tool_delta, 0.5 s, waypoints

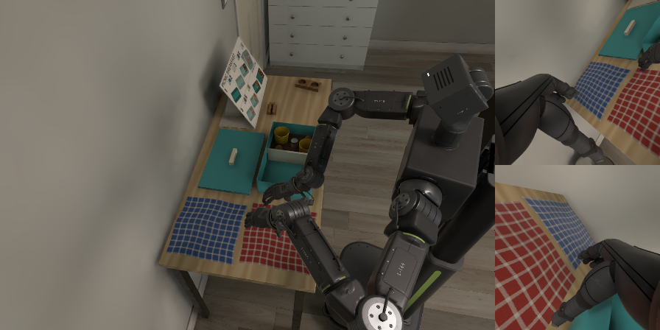R 33 1129 723, -14 98 10, -99 -14 -4, 81, tips 12 -11 103, 18 89 104, 4 90 105, -11 90 102, -24 88 85. L -15 923 509, 0 100 0, 82 0 -58, 81, tips 12 11 103, 17 -86 105, 4 -89 106, -11 -90 102, -23 -85 87. Base. Camera 1229, -6 77 63, 100 7 0

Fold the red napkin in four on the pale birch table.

R501474514515510531500t500501500i500500500m500500500r500500500l500500500 L500500500t500499501i500497499m500501500r500500500l499497498 B500500500
